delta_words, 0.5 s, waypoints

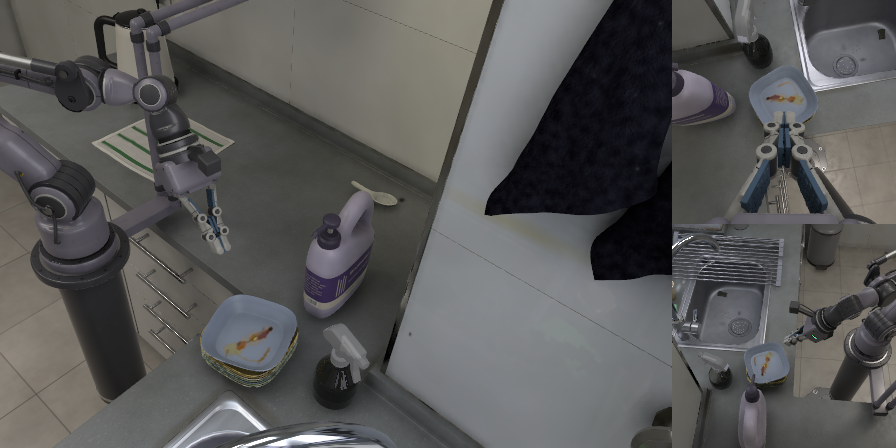R -120 586 580, 40 83 -39, -75 5 -65, 0. Camera 819, 7 67 74, 99 -11 0

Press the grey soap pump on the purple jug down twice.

R right 6 down 37 near 4 tipnear 5 ccw 10
